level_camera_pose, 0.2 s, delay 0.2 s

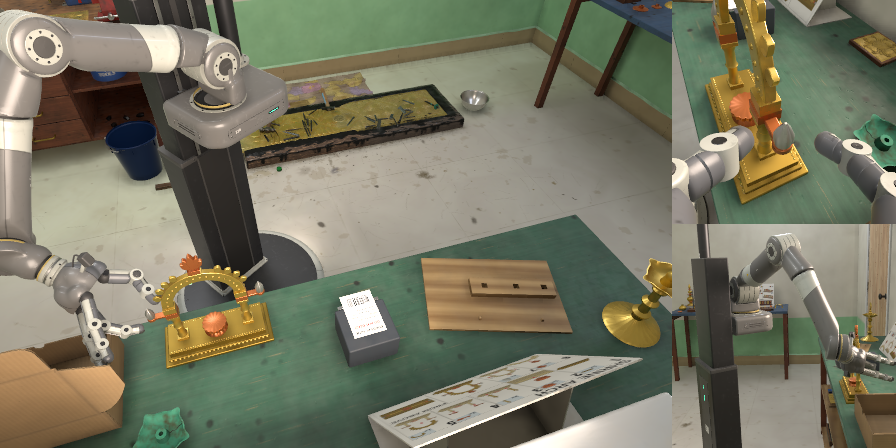R -418 805 514, 84 52 -18, -19 -4 -98, 51, tips 0 -38 176, 30 124 157, 0 37 178, -30 124 157. Base. Camera 960, -1 72 69, 100 1 0
R395701379584552482481496402051t500500500i500500500m500500500r500500500 B500500500

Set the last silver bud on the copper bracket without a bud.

R393692381584552482481496402060t500495500m500504500r500500501
